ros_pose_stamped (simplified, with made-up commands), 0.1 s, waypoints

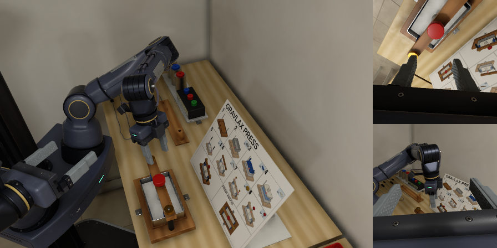R 357 -175 497, 14 99 -7, 97 -13 19, 110. L 414 74 261, 18 -9 -98, 28 96 -4, 56. Base. Camera 774 -526 993, -30 68 -67, 93 36 -5
right_pose: {position: {x: 0.3571, y: -0.1750, z: 0.4966}, orientation: {x: -0.504, y: -0.530, z: -0.556, w: 0.396}}
right_gripper: {position: 0.1100}
left_pose: {position: {x: 0.4138, y: 0.0745, z: 0.2605}, orientation: {x: 0.139, y: 0.985, z: -0.033, w: 0.098}}
left_gripper: {position: 0.0563}
base: {forward: 0.0000, left: 0.0000, turn_left: 0.000}

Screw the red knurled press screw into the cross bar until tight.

right_pose: {position: {x: 0.3572, y: -0.1753, z: 0.4968}, orientation: {x: -0.504, y: -0.530, z: -0.556, w: 0.395}}
left_pose: {position: {x: 0.4146, y: 0.0701, z: 0.3089}, orientation: {x: 0.122, y: 0.979, z: -0.040, w: 0.160}}
base: {forward: 0.0002, left: 0.0003, turn_left: 0.000}
